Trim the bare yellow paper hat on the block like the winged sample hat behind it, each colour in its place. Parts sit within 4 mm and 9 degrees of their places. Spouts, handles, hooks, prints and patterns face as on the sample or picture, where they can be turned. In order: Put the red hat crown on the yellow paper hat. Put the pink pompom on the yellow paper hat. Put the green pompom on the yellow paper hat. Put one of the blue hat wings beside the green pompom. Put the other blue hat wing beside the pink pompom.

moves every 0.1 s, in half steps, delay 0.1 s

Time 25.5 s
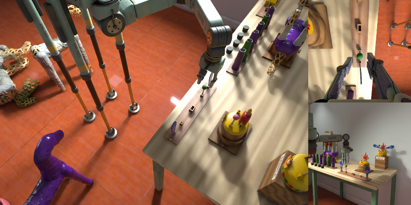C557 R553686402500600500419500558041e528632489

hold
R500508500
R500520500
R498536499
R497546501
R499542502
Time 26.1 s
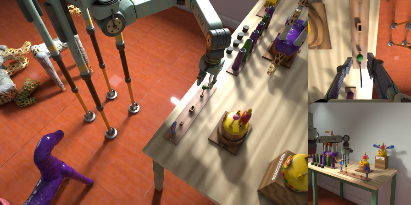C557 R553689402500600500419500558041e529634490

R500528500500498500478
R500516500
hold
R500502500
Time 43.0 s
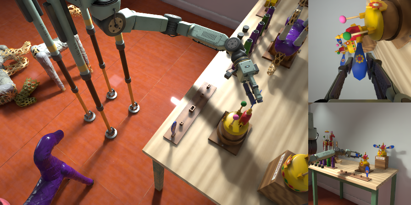C557 R597677374523519404519595523036e516680492

hold
hold
R499500497
R496502494
R494504493e501496503
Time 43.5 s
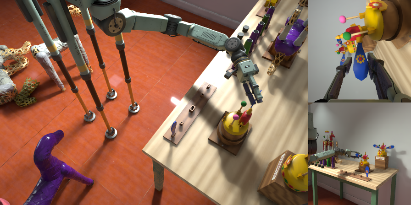C557 R597677374523519404519595523042e516680492

R496506494
R497508497
R499514497500500500537
R500514500
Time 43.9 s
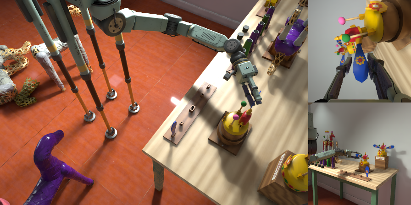C557 R596678372523519404519595523042e516680492

R501512503
R494508510
R484502519500500500508
R464498531503500499500
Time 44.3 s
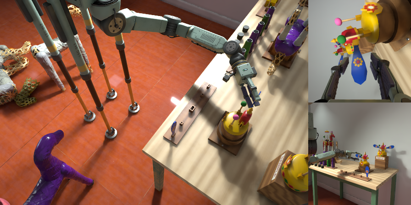C557 R595680373523519404519595523063e515681492

R447496537506500496500
R427494521514500491500
R417494497526500484500
R417494482531502480500e511386554
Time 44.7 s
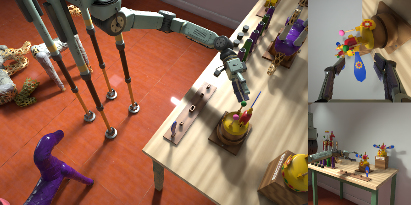C557 R585679379524523406522593528075e509679502

R416494478531502480500
R418496474529502481500
R416496473531502480500e520428499
R414496472531500480500e519468486
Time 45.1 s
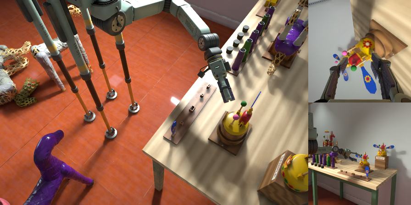C557 R567678375528539412535581548063e512654511

R422494474530500479500e525484475
R422492474530500479500
R422494475531500480500
R420492475531500480500
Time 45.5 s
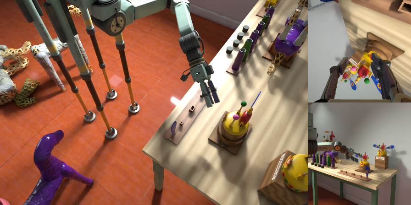C557 R549677369535554423546561564063e517649506

R420494475531500480500
R420494473530500479500
R422496474530500479500
R418494474531500480500
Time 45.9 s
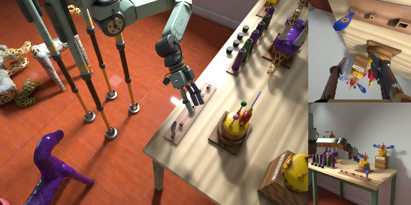C557 R533676364544563437554538575063e528638490

R422496475531500480500
R423510476531500480500
R427528478529500481500e512464339
R448550484520500487500
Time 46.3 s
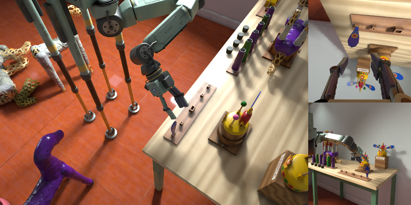C557 R516676359554569451557512581063e536623460

R473564492511500494500
R491556496
R498536499
R500518500
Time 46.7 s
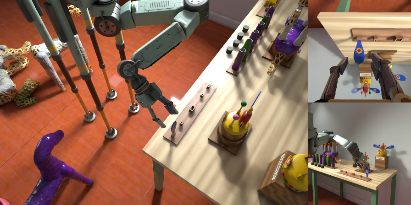C557 R508686356559569458558500582063e537624441

hold
hold
hold
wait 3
R506506496499500497500
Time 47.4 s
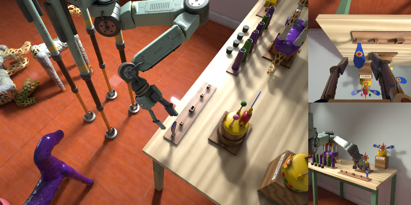C557 R508689356559569458558500582063e537625441

R513512490498500495500
R521524485498500495500
R527530481496500494500
R524526482496500494500
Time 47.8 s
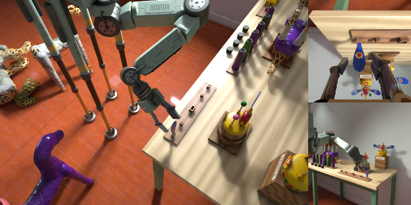C557 R512693354561567457558499582063e537626440

R516518487496500494470
R509510493
hold
R501500498
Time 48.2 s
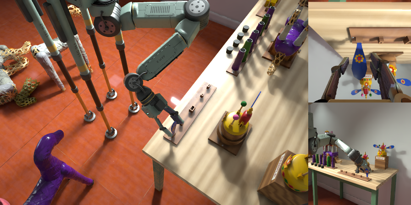C557 R515696351563564456558499582055e537628438

hold
hold
hold
hold
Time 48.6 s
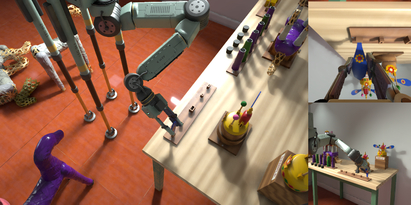C557 R515696351563564456558499582035e537628438

hold
R500488500
R502474501e500490511
R505454498503500499500e495476507
R509442493509500495500e493462497
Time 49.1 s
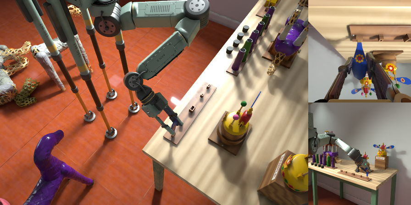C557 R515694351563564456558499582035e537627439

R522454487518500488500
R534474479526498482500
R540488475531498480500
R540490475533500476500
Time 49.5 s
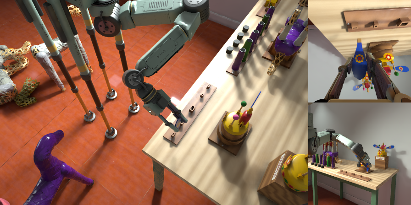C557 R519685349568564464557485581035e535619435

R539490477532500478500
R539488477532498478500
R542488476532498478500
R542488476532500478500e478490448
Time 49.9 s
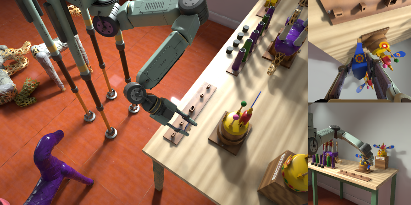C557 R528682343578559479552458574035e531612423

R540488475530500478500
R539490477530500478500
R539488477532500478500
R539488477532500478500
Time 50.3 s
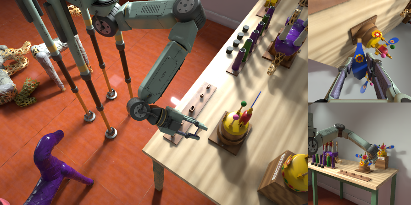C557 R537680338587549492543434562035e526610412

R538488474532500478500
R537488476530500478500
R540488475530500478500
R540488475532500478500
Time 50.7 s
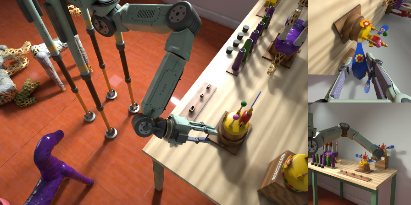C557 R545677333594535503530415544035e520610402

R540488475532498478500
R537490476530500479500
R545494483526500482500
R550498492521500485500
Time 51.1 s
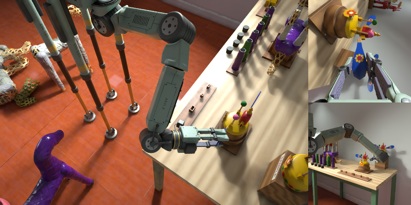C557 R554675328598518510516404523035e514613393

R545504501512500492500e506516500
R531508504
R516506504
R504500501500502500500
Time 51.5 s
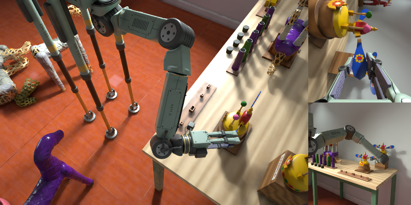C557 R562675327599510512509401513035e515616392

hold
hold
hold
hold
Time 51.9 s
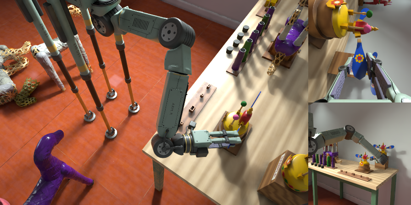C557 R563676327599510511509401513035e515616393

hold
R503502503501498498500
R504506506
R506506507
R506504507
R506504507
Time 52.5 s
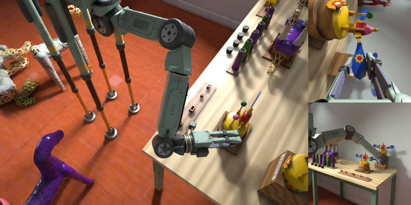C557 R564676328599510512508401512035e515616393

R504504506
R503502503497500503500
R502498501493500506500
R503496503490500509500
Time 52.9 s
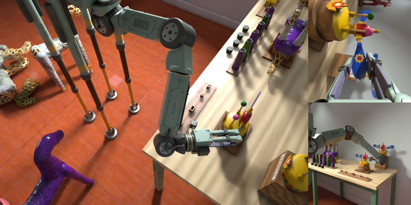C557 R565677329599510512509401513035e516616393

R505494509487500510500
R510490513483500510500
R510490513483500510500
R507492509488500508500
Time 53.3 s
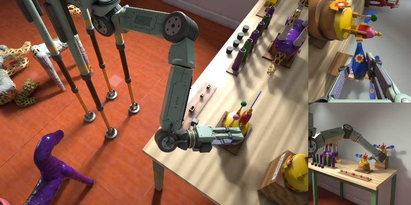C557 R566676331598517511515403520035e518613398

hold
hold
hold
hold
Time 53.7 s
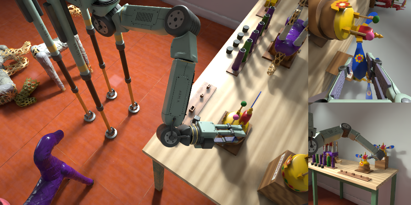C557 R567675332597522509519406527035e519611401

R500500500500500500507
hold
hold
hold
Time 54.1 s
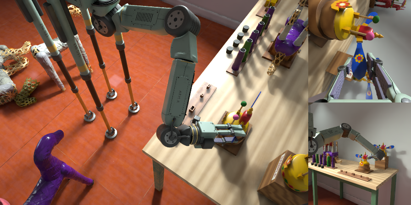C557 R567675332597522509519406527041e519611401

hold
R501502503
R504504506
R506504507
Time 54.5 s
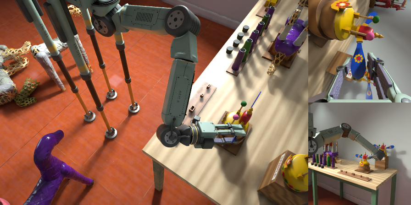C557 R567675332597522509519406527042e519611401

R504506506
R501508503
R500508500
R500506500
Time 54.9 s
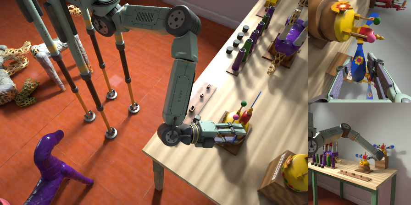C557 R568676333597522509519406527042e520611401

R500506500
hold
R499504497
R499504497
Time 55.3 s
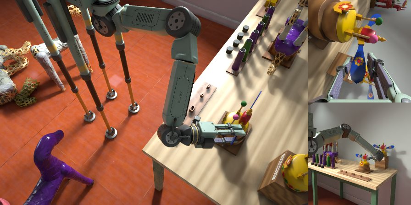C557 R568677333597522509519406527042e520612401

hold
R500504500
R498504499500500500537
R490502503
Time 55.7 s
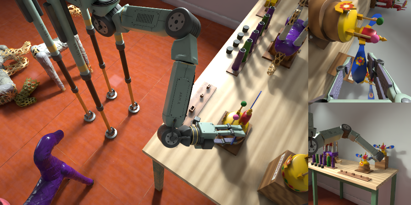C557 R568678333597522509519406527042e520613401

R480498507
R464496516
R447494524
R432492536e499484508
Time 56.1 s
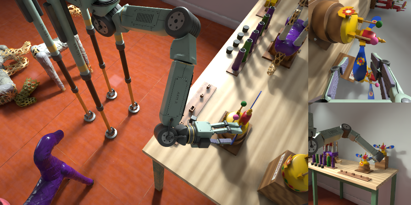C557 R564678335597522509519406527065e520612401

R425490543e499484508
R429488543e499486508
R440488538
R459492527
